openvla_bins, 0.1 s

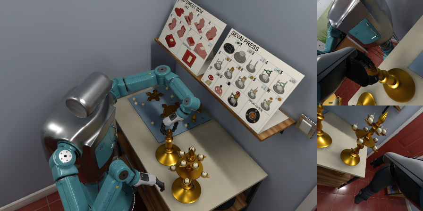R -47 371 1183, 0 71 71, 99 -9 8, 96, tips 15 -12 123, 21 106 124, 4 106 125. L 58 138 1443, 0 71 70, 95 -22 23, 27, tips 16 -25 124, 23 -67 125, 6 -67 125. Base. Camera 1347, -1 -71 -71

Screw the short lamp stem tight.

128 128 128 128 128 128 255 128 128 128 128 128 128 128 128 128 128 128 128 128 155 155 34 128 128 128 128 128 128 128 128 128 128 128 128
